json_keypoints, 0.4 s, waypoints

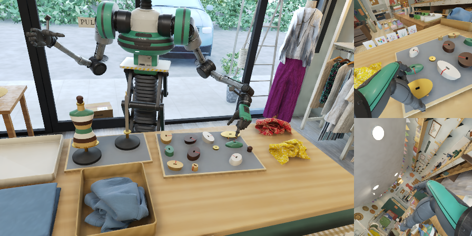R 383 -350 476, 54 83 17, 80 -56 22, 96, tips 15 -12 123, 21 106 124, 4 106 125, -13 107 122, -28 104 102. L 315 516 58, 10 -40 -91, -97 -24 0, 68, tips 15 10 124, 15 -103 125, 6 -44 75, -10 -41 66, -22 -39 60. Base. Camera 1429 239 697, -88 -2 -48, -6 100 7
{"right": {"points": [318.3, -449.3, 456.6, 336.8, -317.5, 463.7, 429.2, -382.9, 489.2], "thumb": [14.9, -12.0, 123.1], "index": [21.1, 105.6, 124.2], "middle": [3.9, 106.3, 125.3], "ring": [-12.5, 106.7, 121.6], "little": [-28.1, 104.4, 102.2]}, "left": {"points": [302.7, 563.5, 167.6, 272.4, 505.3, 58.0, 357.7, 526.4, 58.4], "thumb": [15.3, 9.5, 123.9], "index": [15.3, -103.1, 124.5], "middle": [6.0, -43.7, 74.7], "ring": [-9.6, -40.6, 66.2], "little": [-21.7, -39.5, 59.8]}, "base": [0.0, 0.0, 0.000]}

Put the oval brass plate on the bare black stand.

{"right": {"points": [318.5, -449.3, 456.5, 337.0, -317.5, 463.7, 429.3, -382.9, 489.2]}, "left": {"points": [302.0, 563.2, 165.7, 275.8, 506.1, 56.0, 353.1, 525.4, 56.4], "thumb": [15.3, 3.9, 124.9], "index": [15.3, -95.6, 125.5], "middle": [6.5, -43.7, 74.6], "ring": [-9.7, -40.3, 65.8], "little": [-21.4, -38.6, 59.4]}}
